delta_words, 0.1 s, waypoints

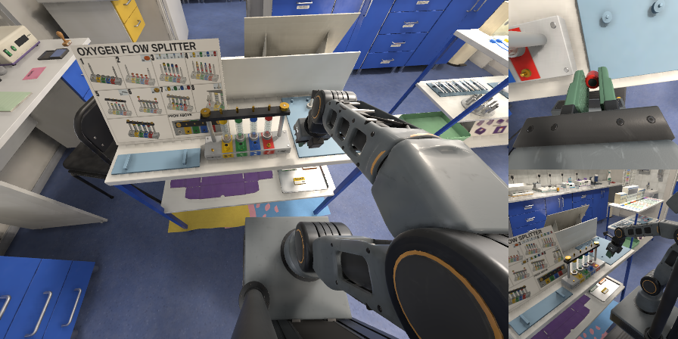R 164 421 368, -3 94 34, 99 -1 11, 17. Base. Camera 495, 0 86 52, 100 0 0

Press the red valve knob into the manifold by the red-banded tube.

R left 51 up 5 near 3 tipleft 1 close 17 B501500500
